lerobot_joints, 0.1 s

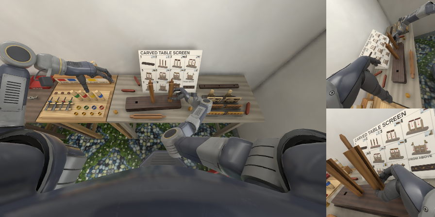R joints -52 38 103 76 32 -79 -37, 524 -55 97, 6 88 -47, 100 -4 5, 21, tips 15 28 124, 23 64 125, 7 64 125, -10 43 56, -22 42 51. L joints 78 67 -64 97 97 -86 -42, 443 309 309, 5 -7 -100, -56 83 -9, 96, tips 15 12 123, 23 -106 124, 6 -106 125, -10 -40 66, -21 -39 59. Torso joints 653. Base. Head 0 62. Camera 98 2 715, 47 0 -88, 0 -100 0
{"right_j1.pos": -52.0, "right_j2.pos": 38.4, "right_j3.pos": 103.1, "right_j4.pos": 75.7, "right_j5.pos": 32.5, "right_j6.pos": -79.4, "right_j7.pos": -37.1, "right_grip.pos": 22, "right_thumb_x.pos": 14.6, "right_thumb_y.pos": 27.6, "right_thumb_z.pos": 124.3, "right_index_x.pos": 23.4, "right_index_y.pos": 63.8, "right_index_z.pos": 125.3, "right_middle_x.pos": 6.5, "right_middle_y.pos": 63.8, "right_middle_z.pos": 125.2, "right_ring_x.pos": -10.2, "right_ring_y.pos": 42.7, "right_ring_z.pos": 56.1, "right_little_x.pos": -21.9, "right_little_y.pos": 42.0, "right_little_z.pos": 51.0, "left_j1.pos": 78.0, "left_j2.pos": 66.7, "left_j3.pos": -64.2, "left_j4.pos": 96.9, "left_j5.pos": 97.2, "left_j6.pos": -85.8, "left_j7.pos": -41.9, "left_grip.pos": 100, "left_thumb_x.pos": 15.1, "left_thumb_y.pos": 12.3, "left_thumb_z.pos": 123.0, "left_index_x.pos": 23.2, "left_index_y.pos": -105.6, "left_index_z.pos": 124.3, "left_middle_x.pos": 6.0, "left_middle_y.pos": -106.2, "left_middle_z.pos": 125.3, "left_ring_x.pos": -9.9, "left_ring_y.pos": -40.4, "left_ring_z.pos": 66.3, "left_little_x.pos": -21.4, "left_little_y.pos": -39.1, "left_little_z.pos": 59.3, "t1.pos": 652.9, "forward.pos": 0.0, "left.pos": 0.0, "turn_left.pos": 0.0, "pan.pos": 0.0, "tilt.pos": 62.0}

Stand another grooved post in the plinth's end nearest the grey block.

{"right_j1.pos": -52.1, "right_j2.pos": 38.4, "right_j3.pos": 103.1, "right_j4.pos": 75.8, "right_j5.pos": 32.4, "right_j6.pos": -79.4, "right_j7.pos": -37.0, "right_grip.pos": 7, "right_thumb_x.pos": 16.3, "right_thumb_y.pos": 39.6, "right_thumb_z.pos": 121.2, "right_index_x.pos": 23.0, "right_index_y.pos": 58.9, "right_index_z.pos": 123.8, "right_middle_x.pos": 6.3, "right_middle_y.pos": 58.2, "right_middle_z.pos": 123.3, "right_ring_x.pos": -10.6, "right_ring_y.pos": 42.2, "right_ring_z.pos": 55.6, "right_little_x.pos": -21.3, "right_little_y.pos": 41.1, "right_little_z.pos": 51.7, "left_j1.pos": 78.7, "left_j2.pos": 65.7, "left_j3.pos": -65.4, "left_j4.pos": 99.2, "left_j5.pos": 94.7, "left_j6.pos": -84.4, "left_j7.pos": -39.9, "left_grip.pos": 100, "left_thumb_x.pos": 15.1, "left_thumb_y.pos": 8.1, "left_thumb_z.pos": 123.5, "left_index_x.pos": 23.3, "left_index_y.pos": -100.1, "left_index_z.pos": 124.8, "left_middle_x.pos": 6.0, "left_middle_y.pos": -102.2, "left_middle_z.pos": 125.3, "left_ring_x.pos": -10.0, "left_ring_y.pos": -40.4, "left_ring_z.pos": 66.3, "left_little_x.pos": -21.2, "left_little_y.pos": -39.2, "left_little_z.pos": 59.3, "t1.pos": 652.7, "forward.pos": -0.1, "left.pos": -0.1, "turn_left.pos": 0.0, "pan.pos": -0.1, "tilt.pos": 62.0}
